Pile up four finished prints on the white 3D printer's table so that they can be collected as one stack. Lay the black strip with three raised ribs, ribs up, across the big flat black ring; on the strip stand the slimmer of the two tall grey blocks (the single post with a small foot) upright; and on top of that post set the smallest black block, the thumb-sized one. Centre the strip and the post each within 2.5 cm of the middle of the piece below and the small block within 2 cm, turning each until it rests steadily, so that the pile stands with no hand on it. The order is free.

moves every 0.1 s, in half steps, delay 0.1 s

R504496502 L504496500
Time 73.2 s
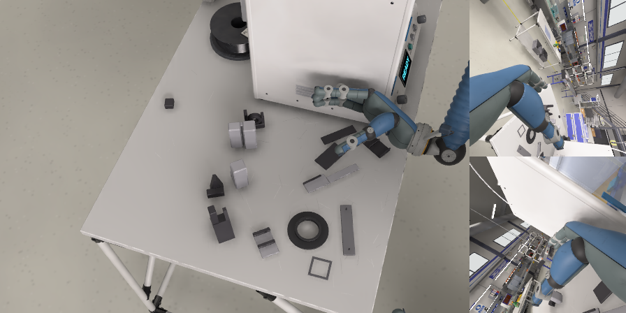C558 R534793455403493478478496597153t526483696i537667699m507668700r478668694e643716477 L530766308469497595588460527154t526517696i537333699m507332700r478331694e599691175

Ri499500500m500497500
Ri496500500m500469498r500484502
R503498499i493500499m501430477r500434490
Ri491500499m503414440r502406454
Rm503437432r504419417
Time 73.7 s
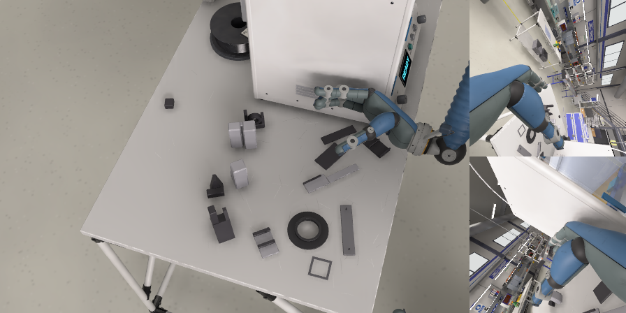C558 R534793455403493478478496597141t526483696i533666698m507633695r478644695e643716478 L530766308469497595588460527154t526517696i537333699m507332700r478331694e600691174

Rm503473451r504462426
hold
Rm500498490r500500488
Rm500500493
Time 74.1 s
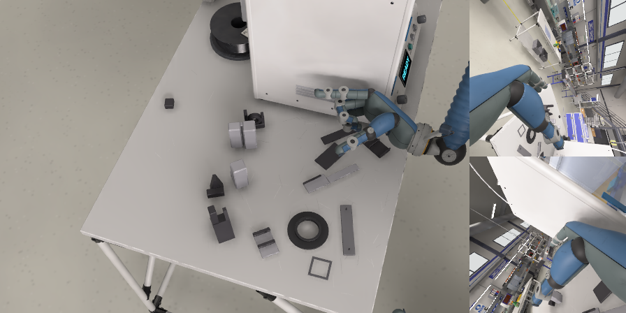C558 R534793454403493478478496597110t526482696i527667697m511570627r482564610e643716477 L530766308469497595588460527154t526517696i537333699m507332700r478331694e600691175

hold
hold
R507500499499502497500t500502501i500493502
R510504496497506492500t500510502i500483502
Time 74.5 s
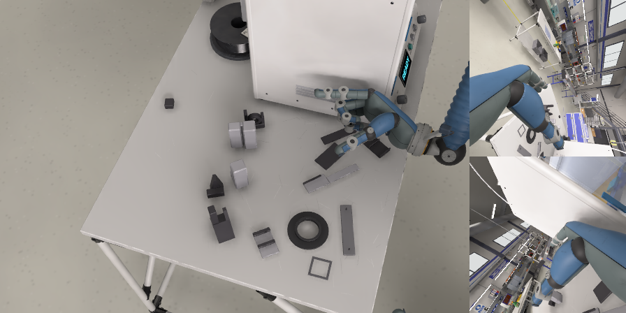C558 R534793455403493478478496597110t526482696i527667697m511570620r481564607e643716477 L530766308469497595588460527154t526517696i537333699m507332700r478331694e600691175

R515508489495510485500t500511502i500482502
R520512482493514480500t500511501i500487500
R524518477489518474500t500511500i500489500
R527524476489522469500t500510500i500488500
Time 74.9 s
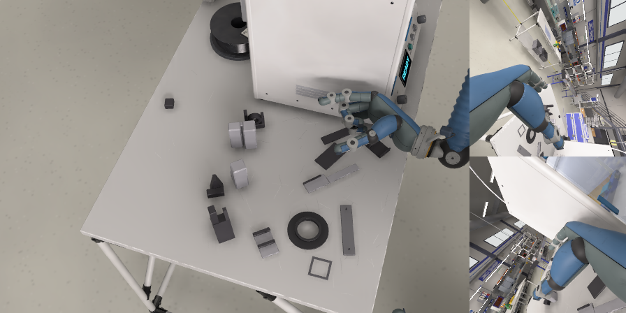C558 R536796453401502485485501599087t527495698i527646700m511570620r481564607e643713477 L530766308469497595588460527154t526517696i537333699m507332700r478331694e600691174

R529526477488522467500t500510500i500488500
R530526480488522467500t500510500i500488500
R530526484488522467500t500510500i500488500
R531526487488522467500t500510499i500488495
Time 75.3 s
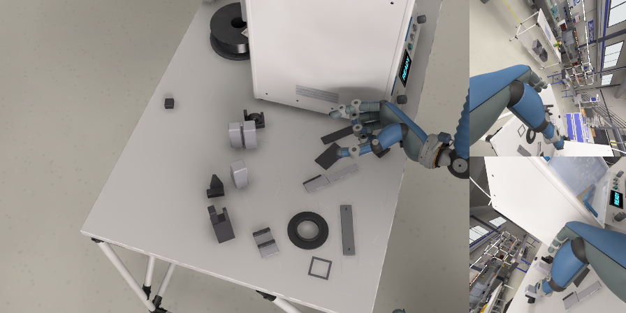C558 R541801450402520497499510600069t527506698i527633700m511570620r481564607e642710475 L530766308469497595588460527154t526517696i537333699m507332700r478331694e600691175

R532526491488522465500t499509499i501488488
R533526494488522465500t500510500i501494491
R531526498488522465500t500511498i501496491
R532526502488522467500t501511493
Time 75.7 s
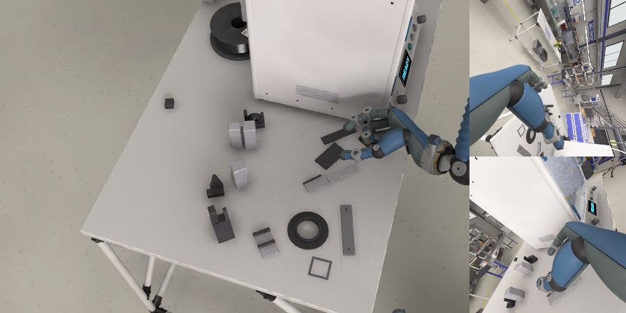C558 R547808449410543510518516597048t526520698i528617689m511570620r481564607e640706472 L530766308469497595588460527154t526517696i537333699m507332700r478331694e599691175

R530526506486522466500t502511487
R531524508486524464500t501505498i501497498m500500499r500501499
R531524513486524464500t499509503i501491497m500500496r500501496
R531524513488522465500t500499502i500501500m500499500r500501500
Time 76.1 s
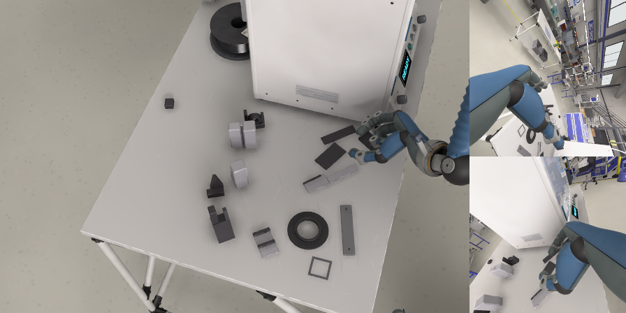C558 R553814450424562518536518591034t528532690i529614685m511570619r481565606e639703471 L530766308469497595588460527154t526517696i537333699m507332700r478331694e599691175

R530524517488522467500t500501491m500500501r500500501
R529522518488522467500t501502494i500501501m500500501r500499500
R528522520486522466500t500509496i501493499m500500495r500500495
R528522522486522464500t500499497i500501500m500500501r500500501
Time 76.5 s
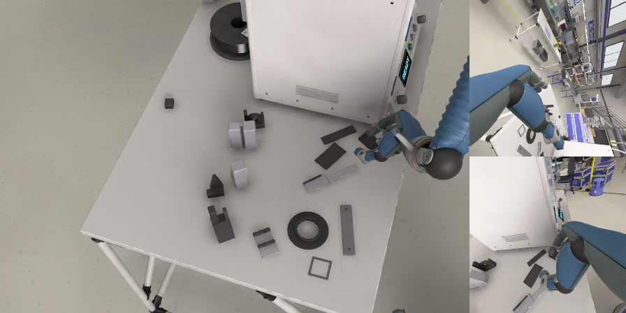C558 R560820453442578523553515583030t528535686i529613685m511570619r481565605e639703470 L530766308469497595588460527154t526517696i537333699m507332700r478331694e599691175

R526522526486522464500
R525520528488524465500i499506501
R527520530488524467500e483532493
R527518528489522469500
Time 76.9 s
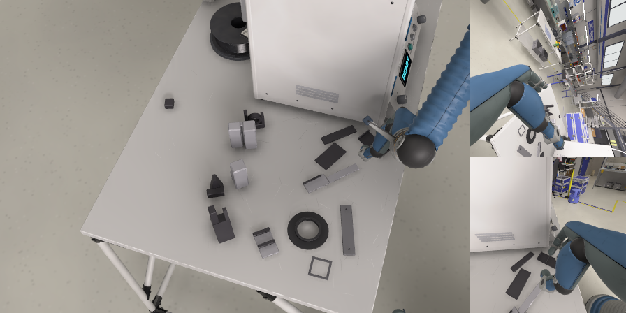C558 R566825457465591523568508573033t528534683i529615685m511570620r481565607e637705469 L530766308469497595587460527154t526517696i537333699m507332700r478331694e599691175

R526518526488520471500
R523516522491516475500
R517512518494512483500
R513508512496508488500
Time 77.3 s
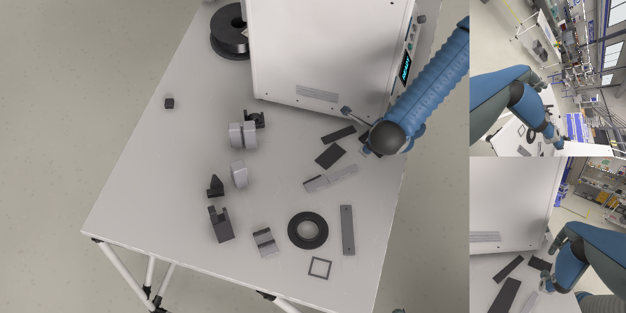C558 R571829461485597519577500563033t528533683i529616685m511570620r481565607e635710468 L530766308469497595587460527154t526517696i537333699m507332700r478331694e599691175

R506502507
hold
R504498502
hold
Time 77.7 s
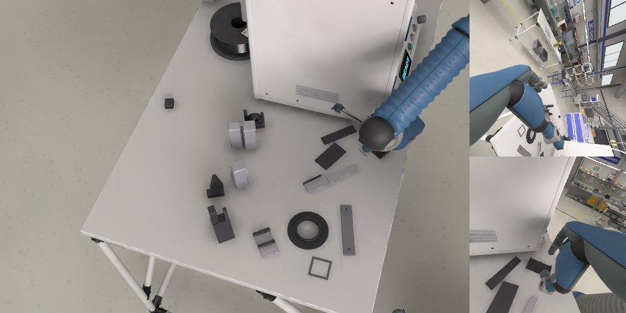C558 R572830462489598518579498561033t528533683i529616685m511570620r481565607e634711468 L530766308469497595588460527154t526517696i537333699m507332700r478331694e600691174

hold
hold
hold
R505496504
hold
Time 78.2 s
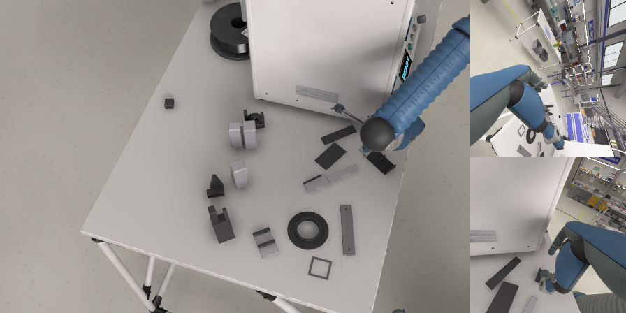C558 R572830462489598518579498562033t528533683i529616685m511570620r481565607e634711468 L530766308469497595588460527154t526517696i537333699m507332700r478331694e600691174

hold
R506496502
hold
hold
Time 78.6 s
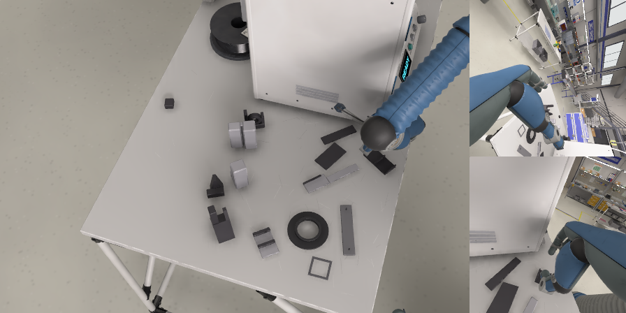C558 R572830463489598518579498562033t528533683i529616685m511570620r481565607e635710469 L530766308469497595588460527154t526517696i537333699m507332700r478331694e600691174

R505496489498500499500
R505494476497502497500
R507494455493502495500
R507498445490504492500
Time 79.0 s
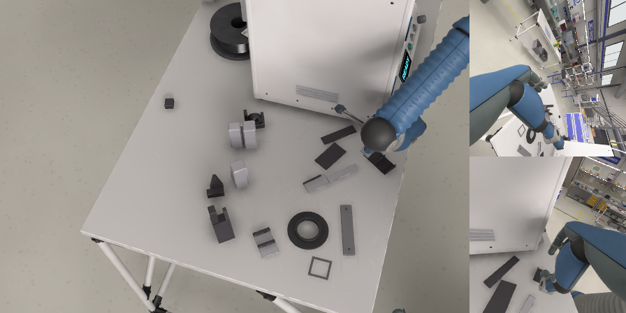C558 R573829459490598516579498561033t528533683i529616685m511570620r481565607e633710467 L530766308469497595588460527154t526517696i537333699m507332700r478331694e600691174

R505522455
R502546475
R502556496
R500546504
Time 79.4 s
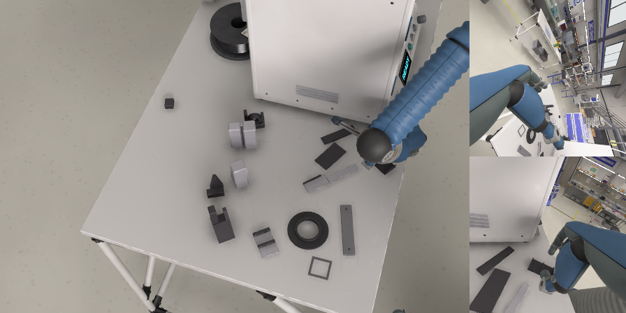C558 R573835452494599513580497560033t528533683i529616685m511570620r481565607e630713465 L530766307469497595587460527154t526517696i537333699m507332700r478331694e599691175

R502532505
R503526503
R504526502
R503526503
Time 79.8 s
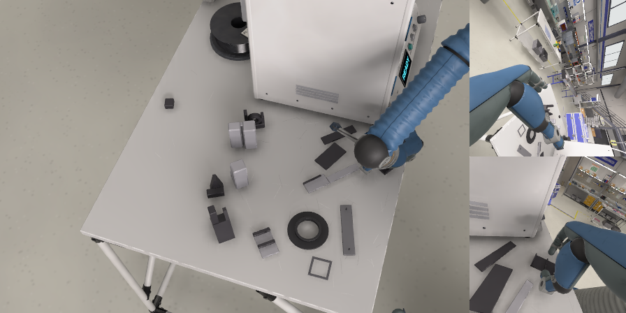C558 R573842453494599513580497560033t528533683i529616685m511570620r481565607e629718463 L530766308469497595588460527154t526517696i537333699m507332700r478331694e600691175

R501524503
R503520503
R505518504t499500501
Rt499499502
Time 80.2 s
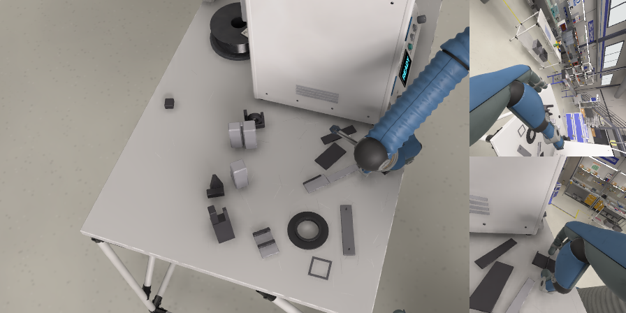C558 R572844453492599513580498560031t528535681i529616685m511570620r481565607e628720463 L530766307469497595588460527154t526517696i537333699m507332700r478331694e599691175

hold
R507516505t500498502
Rt501497503
Rt502500499i502496493
Rt502504495i502495493
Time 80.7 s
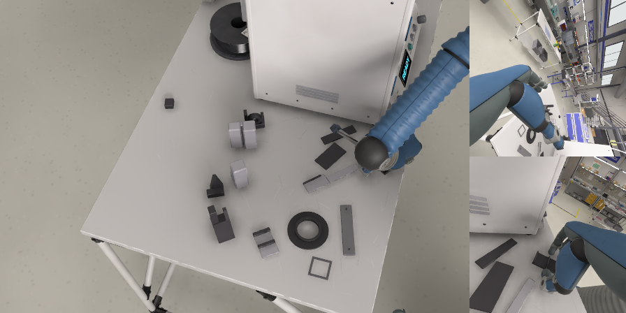C558 R572844453492599512580499560031t527536681i529616685m511570620r481565607e629719464 L530766307469497595588460527154t526517696i537333699m507332700r478331694e599691175

R507516505502500496500
Ri500496499
Ri500495500
Rt500502500
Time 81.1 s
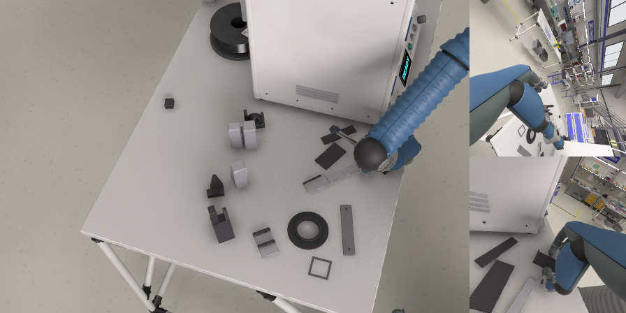C558 R572846453493599512580499560024t529539676i531609678m511570620r481565607e628721463 L530766308469497595587460527154t526517696i537333699m507332700r478331694e599691175

Ri500495500
Rt500499501i500499499
Rt500502501i500497499m500500497r500500497
Rt501504500i501495498m500499495r500500495
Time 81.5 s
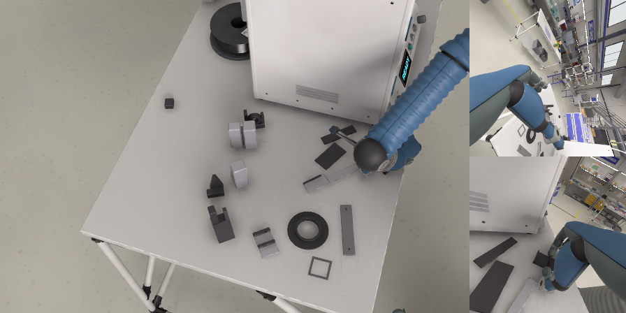C558 R572846453493599512580498560023t529539676i531607678m511570620r481565607e628721463 L530766308469497595588460527154t526517696i537333699m507332700r478331694e599691175

Rt501505500i501494498m500499495
Rt500508498i501492498m500500495r500500495
Rm500500495r500500495
Rm500500495
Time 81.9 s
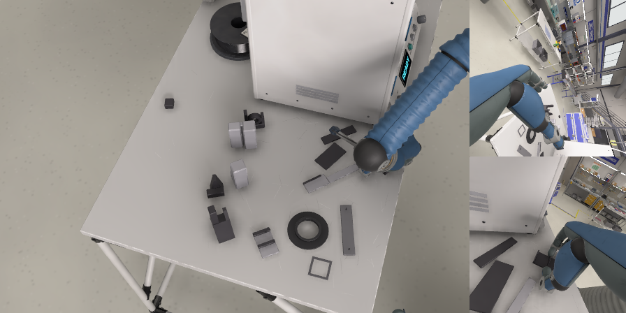C558 R572846453493599512580498560021t530540676i531605678m511569614r481565601e628721463 L530766308469497595588460527154t526517696i537333699m507332700r478331694e599691175

Rt501507499m500500495r500501496
Rm500500495r500501496
Rm500500495r500501496
R506494502m500500495r500501496
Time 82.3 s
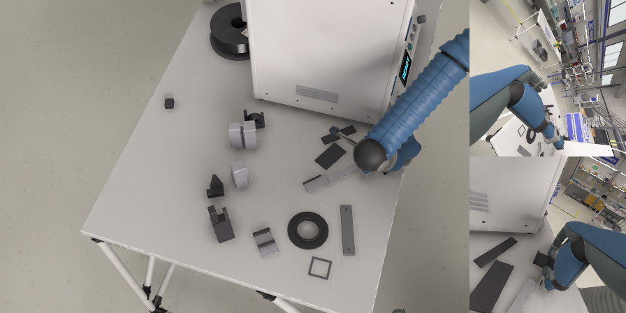C558 R572846453493599512580498560021t529541675i531605678m511570607r481566595e628721463 L530766308469497595588460527154t526517696i537333699m507332700r478331694e599691175

R506488502
R504480502m500502497r500502497
R502474501i501494498r500502498
R498454495500494500500t500504499i500496499m500502498e501484498
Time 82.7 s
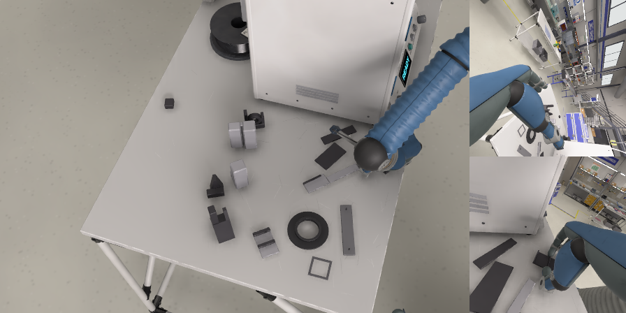C558 R573844453493599513580498560021t530540676i531605678m511571602r481568591e629719463 L530766308469497595588460527154t526517696i537333699m507332700r478331694e599691175

R490434487500486500500m500501501r500500501e502470496
R467430465500476500500m500500502e486470477
R442442442501472498500i501495498
R421464423501468498500t501505499i501494498m501500500
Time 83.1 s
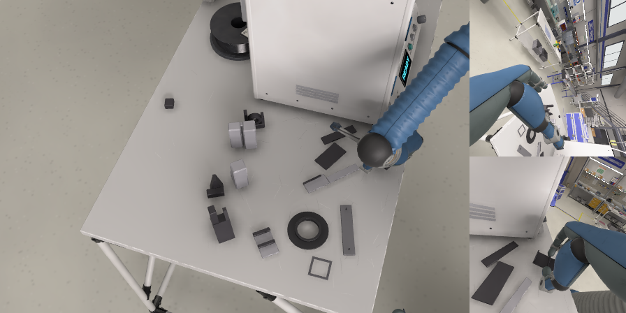C558 R570835451492599512575498566022t529540676i531605679m511572602r481568591e629714464 L530766308469497595588460527154t526517696i537333699m507332700r478331694e600691174

R412478414503468499500t501506499r500501499
R412486413502468501500t501507498i501493498m500500498
R412490413501468503500
R414492413498468504500
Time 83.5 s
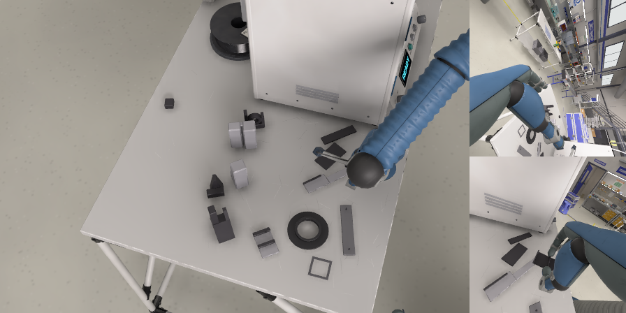C558 R554830436492599511560496580022t530540676i531605679m511572602r481569591e620712450 L529766307469497595587460527154t526517696i537333699m507332700r478331694e599691175

R414496413498466504500
R414498415498466504500
R412502414500466504500
R412504414500466506500
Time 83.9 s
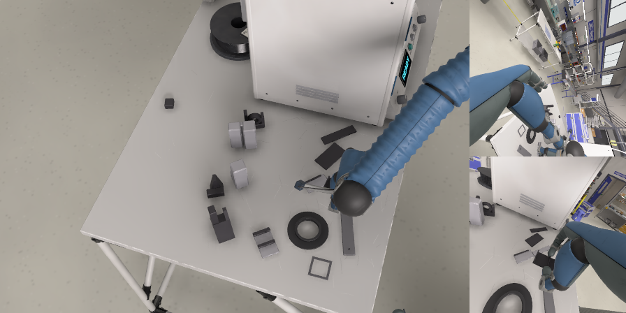C558 R538829420491599509543496590022t530541676i531605679m511572601r481569591e611714434 L530766308469497595587460527154t526517696i537333699m507332700r478331694e599691175

R415506416500466506500
R426510427500470506500
R440516441500474506500
R463524463498480506500
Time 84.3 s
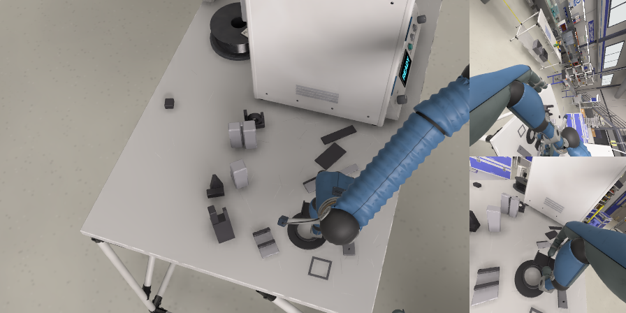C558 R520831403489599506522496597022t530541676i531605679m511572601r481569591e605720416 L530766307469497595587460527154t526517696i537333699m507332700r478331694e599691175

R483528484498486506500
R498518499
hold
L504496502
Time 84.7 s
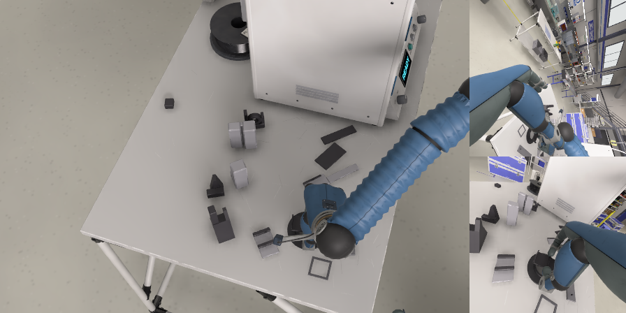C558 R516836399488599505515497599022t530541676i531605679m511572601r481569591e604722414 L530766308469497595588460527154t526517696i537333699m507332700r478331694e599691175

R504498502t500505499i501495498r500500499
Rt500503500i500496499
Rm500500502r500499501
Rm500500503r500499503
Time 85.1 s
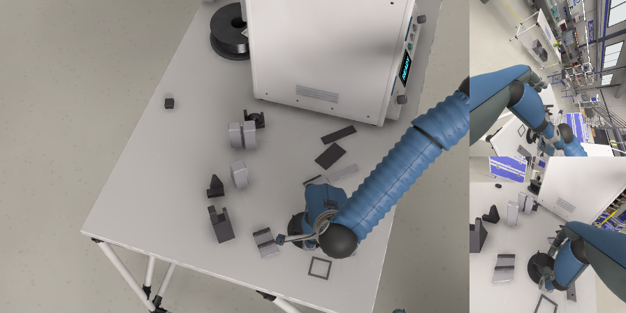C558 R516836399487599505514497599022t530540676i531605679m511572601r481569590e605722415 L530766307469497595588460527154t526517696i537333699m507332700r478331694e599691175

R503502503r500499503
R503512503t501505498i501495498
R503520503m500500499r500500499
R504524502t501506498i501494498m500500498
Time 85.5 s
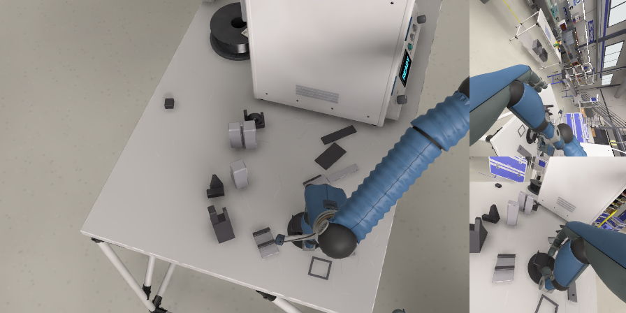C558 R516837400487599504515497599022t530540676i531605679m511572604r481568593e604724414 L530766308469497595588460527154t526517696i537333699m507332700r478331694e599691175

R504522502t500504499i500496498
R504516502m500500501
R506510502r500500501
hold
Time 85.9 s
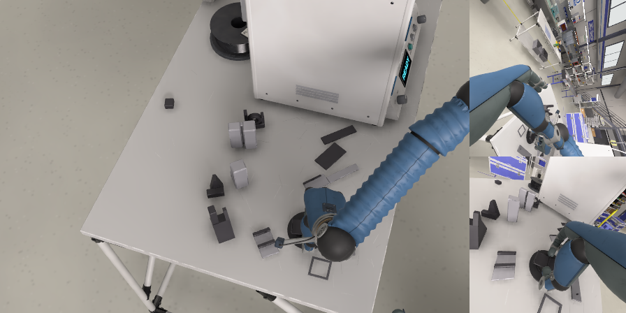C558 R516842400487599505515497599022t530540676i531605678m511572603r481568592e604726413 L530766307469497595588460527154t526517696i537333699m507332700r478331694e599691175

hold
hold
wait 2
Rt500503499i500497499m500500501r500500501
R504494502t500501500i500499500
